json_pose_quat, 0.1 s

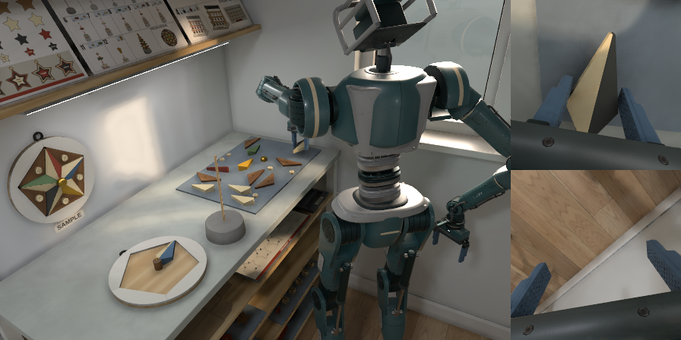R 39 -334 629, 0 2 -100, 95 33 1, 110. L 564 120 906, -1 0 -100, 73 68 0, 53. Base. Camera -1046 502 1700, 87 -9 -48, -14 -99 -8
{"right": {"position": [0.039, -0.334, 0.629], "rotation": [0.005, -0.581, -0.814, -0.009], "gripper": 0.110}, "left": {"position": [0.564, 0.120, 0.906], "rotation": [0.003, -0.399, -0.917, 0.000], "gripper": 0.053}, "base": [0.000, 0.000, 0.000]}

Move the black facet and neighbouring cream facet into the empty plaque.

{"right": {"position": [0.039, -0.334, 0.630], "rotation": [0.004, -0.581, -0.814, -0.008]}, "left": {"position": [0.563, 0.121, 0.907], "rotation": [0.001, -0.398, -0.917, 0.001], "gripper": 0.047}, "base": [-0.013, 0.012, 0.067]}
